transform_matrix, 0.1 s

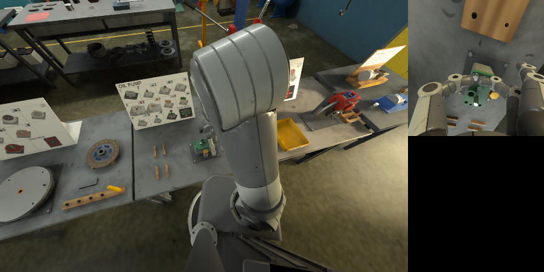R 400 186 81, 0 0 -100, -79 -61 0, 5, tips 0 -16 159, 30 95 176, 0 13 161, -30 95 176. Base. Head 8 60. Camera 6 166 790, 50 7 -87, 14 -99 0
matrix: 0.609 -0.793 0.002 0.400 -0.793 -0.609 -0.001 0.186 0.002 -0.001 -1.000 0.081; gripper: 0.005; thumb: 0.000 -0.016 0.159; index: 0.030 0.095 0.176; middle: 0.000 0.013 0.161; ring: -0.030 0.095 0.176
base: 0.000 0.000 0.000
head: 0.139 1.047

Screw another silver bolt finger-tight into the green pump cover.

matrix: 0.423 -0.906 0.002 0.399 -0.906 -0.423 -0.001 0.187 0.002 -0.001 -1.000 0.080; gripper: 0.000; thumb: 0.000 -0.001 0.149; middle: 0.000 -0.012 0.144; ring: -0.030 0.094 0.176
head: 0.139 1.045
